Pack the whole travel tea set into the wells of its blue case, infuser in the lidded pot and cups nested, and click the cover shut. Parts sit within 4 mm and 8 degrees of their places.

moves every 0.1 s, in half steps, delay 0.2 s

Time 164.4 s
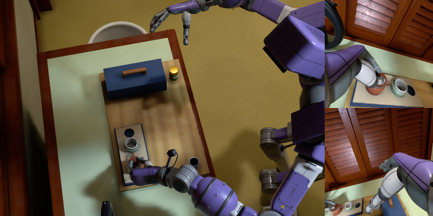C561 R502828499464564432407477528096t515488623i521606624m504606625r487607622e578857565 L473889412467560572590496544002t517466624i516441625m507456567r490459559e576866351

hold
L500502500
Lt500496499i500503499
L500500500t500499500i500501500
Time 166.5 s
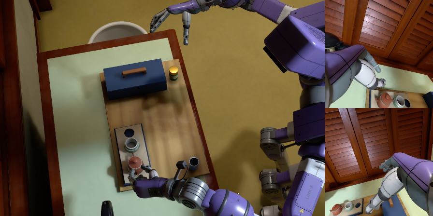C561 R502828499464564432407477528096t515488623i521606624m504606625r487607622e578857565 L478857390467557575591500541010t515471625i515436625m506457574r490460566e585848339

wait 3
L500502500
hold
L500502500
hold
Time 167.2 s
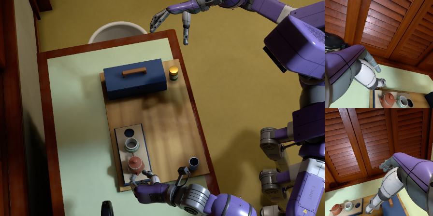C561 R502828499464564432407477528096t515488623i521606624m504606625r487607622e578857565 L479857387467557575591500541010t515471625i515436625m506457574r490460566e587847338

hold
Rm500499500
Ri498500500m500485500r500492501
Ri496500500m500453485r500462496
Ri495500500m501444465r502437471
Rm502456453r502445450
Ri498500500m502481463r503471453
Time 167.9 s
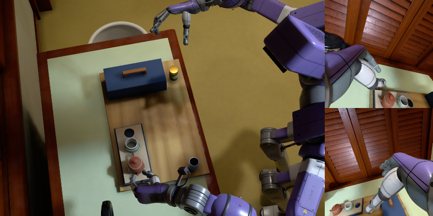C561 R502828499464564432407477528087t515488623i518605624m504574619r487583622e578857565 L479857387467557575591500541010t515471625i515436625m506457574r490460566e587847338

Rr501494471
Rr500500490
Rm500500498r500501495
R502500489t500505501i499495501
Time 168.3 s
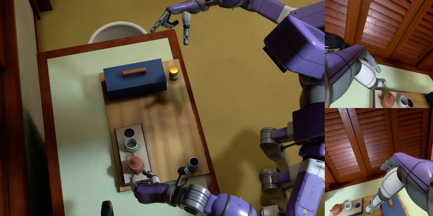C561 R502828499464564432407477528071t515488623i516605624m506544575r490540569e578857565 L479857387467557575591500541010t515471625i515436625m506457574r490460566e587847338

R507500472t500511501i499489501
R512500442500496500500t500512501i500489501 Li501500500
R518500416499490497500t500513500i500488500
R521500395499484495500t500512500i500487500
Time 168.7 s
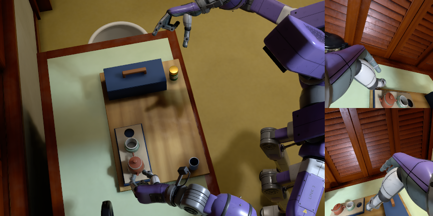C561 R503828495464564432407477528060t515495624i515597625m506544574r490541566e577857564 L479857387467557575591500541010t515471625i515436625m506457574r490460566e587847338

R522500386500478493500t500513500i500487500 Li499500500
R524500382500474493500t500507500i500494500
R524500382498474492500t501522498i502481498m500500498r500500498
R525504381498474492500t500503500i500497500m500499500r500499500e447498423
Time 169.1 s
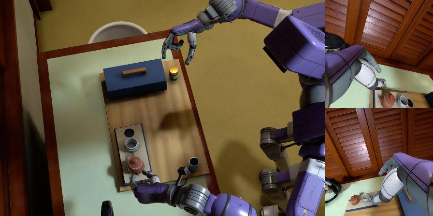C561 R508828474475565428403481516038t515510624i515582625m506544574r490541566e567856555 L479857387467557575591500541010t515471625i516436625m506457574r490460566e587847338

R523514384499476490500t501510499i501489499m500500499r500500499e454504423
R522532386499474490500t499493501i499507501m500500501r500500501e467516425
R521550392498474492500
R517572406500476493500
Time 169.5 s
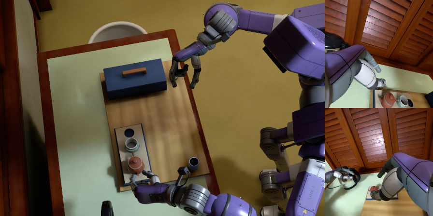C561 R514830449493565425401487498022t516520624i516572625m506543573r490540565e556855540 L479857387467557575591500541010t515471625i515436625m506457574r490460566e587847338

R515588421500476493500 L499502502
R511602437498476492500
R507610451498476492500
R506618462498474492500
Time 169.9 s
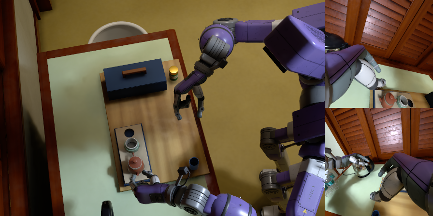C561 R518845431510565425402493481031t515515625i515578625m506544574r490540566e554862529 L479857387467557575591500541010t515471625i515436625m506457574r490460566e587847338

R504622470498474492500
R500620479498476492500e534554494
R500614488499482495500
R500598493499488497500
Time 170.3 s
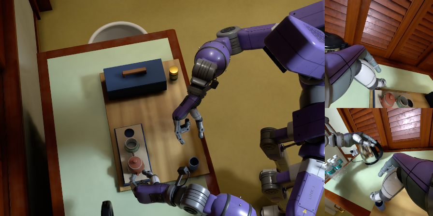C561 R520869423527563427407498463031t515515625i515579625m506544574r490540566e560874527 L479857387467557575591500541010t515471625i515436625m506457574r490460566e587847338

R499576497499494497500
R500544500
R500520500500500500500
R500504500
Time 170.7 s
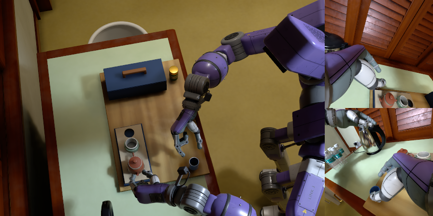C561 R520887422535561429410500456031t515515625i515579625m506544574r490540566e565882526 L479857387467557575591500541010t515471625i515436625m506457574r490460566e587847338

hold
hold
R505514491
R509530480
R514540471
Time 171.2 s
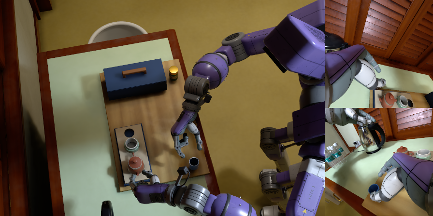C561 R520889422534561429410500456031t515515625i515579625m506544574r490540566e566883526 L479857387467557575591500541010t515471625i515436625m506457574r490460566e587847338

R513536473t500505500i500497500
R507524483t500507500i500495500
Ri500495500
Rt500505500i500495500
